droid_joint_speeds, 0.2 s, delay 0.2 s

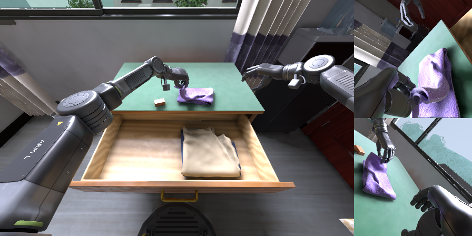R joints 100 58 -88 63 134 -46 -60, 684 -364 289, 35 22 -91, 64 66 40, 54, tips 15 13 124, 21 81 125, 4 81 125, -13 82 121, -27 84 110. L joints 95 7 -83 39 112 -41 -59, 746 -34 231, 36 -16 -92, -28 92 -27, 0, tips 17 -44 122, 22 -59 126, 3 -55 125, -13 -51 122, -27 -53 109. Torso joints 169. Base. Head 0 39. Camera 172 -2 630, 65 0 -76, 0 -100 0

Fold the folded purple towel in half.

[0.00, 0.00, 0.00, 0.00, 0.00, 0.00, 0.00, 0.44, 0.000, 0.000, 0.000, 0.000, 0.000, 0.000, 0.000, 0.000, 0.000, 0.000, 0.000, 0.000, 0.000, 0.000, 0.000, 0.00, 0.00, 0.00, 0.00, 0.00, 0.00, 0.00, 1.00, 0.000, 0.000, 0.000, -0.002, 0.005, 0.000, 0.000, 0.000, 0.000, 0.000, 0.000, 0.000, 0.000, 0.000, 0.000, 0.000, 0.000, 0.000, 0.00, 0.00, 0.00]
